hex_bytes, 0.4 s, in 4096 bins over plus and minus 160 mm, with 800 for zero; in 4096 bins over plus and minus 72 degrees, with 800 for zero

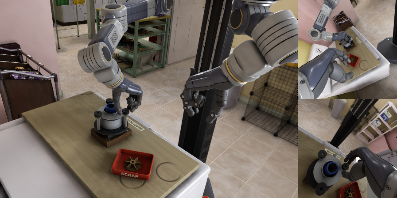R -48 422 664, 0 100 0, 74 0 67, 27, tips 15 26 124, 24 68 125, 6 68 125, -10 40 66, -21 39 60. L 145 294 463, -1 100 0, 70 0 -71, 29, tips 15 -24 124, 24 -69 125, 6 -69 125, -10 -40 66, -21 -40 59. Base. Camera 567, 4 49 87, 100 -7 0

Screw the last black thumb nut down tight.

803802802800800B50CF58008208008007C58018007BD8018008008008008008007FF807802800800800B1A800800800800800800800800800800800800800800800800800800
